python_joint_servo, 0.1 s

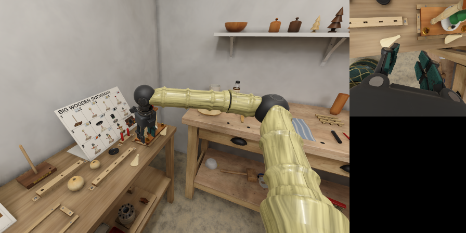R joints 103 54 86 111 87 87 43, 742 -249 967, 24 -3 -97, 22 -97 9, 50. Torso joints 534. Base. Head -31 28. Camera 128 -48 1411, 76 -45 -48, -51 -86 0
arm.servo_j([1.806, 0.947, 1.495, 1.941, 1.520, 1.523, 0.755])
arm.gripper.move(0.050)
torso.move(0.534)
base.move(0.000, 0.000, 0.000)
head.move(-0.537, 0.496)

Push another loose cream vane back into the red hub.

arm.servo_j([1.808, 0.938, 1.497, 1.960, 1.476, 1.539, 0.942])
base.move(0.000, 0.000, -0.001)
head.move(-0.535, 0.497)
